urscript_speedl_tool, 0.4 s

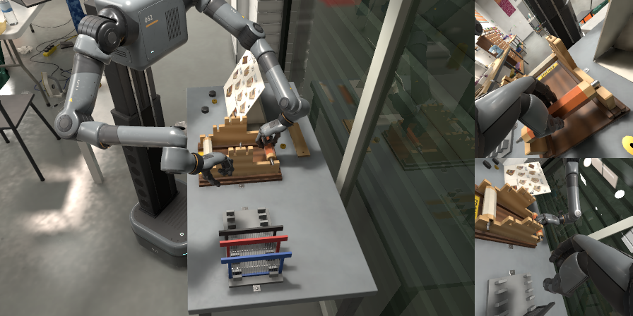R -49 858 785, 40 91 -4, 58 -22 78, 35, tips 17 21 123, 26 72 125, 6 72 124, -13 40 66. L 132 1001 1109, 0 100 -2, 100 0 9, 29, tips 17 -24 123, 26 -70 125, 6 -70 124, -14 -43 57. Base. Camera 1105, 0 70 71, 100 0 0

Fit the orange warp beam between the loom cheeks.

speedl(in_tool([0.000, 0.000, 0.000, 0.00, 0.00, 0.00]), a=5) # right
rq_move(163) # right
set_thumb([0.000, 0.000, 0.000]) # right
set_index([0.000, 0.000, 0.000]) # right
set_middle([0.000, 0.000, 0.000]) # right
set_ring([0.000, 0.000, 0.000]) # right
speedl(in_tool([-0.001, 0.000, 0.025, 0.00, 0.00, 0.00]), a=5) # left
rq_move(217) # left
set_thumb([0.000, 0.000, 0.000]) # left
set_index([0.000, 0.000, 0.000]) # left
set_middle([0.000, 0.000, 0.000]) # left
set_ring([0.000, 0.000, 0.000]) # left
set_base([0.000, 0.000, 0.000])
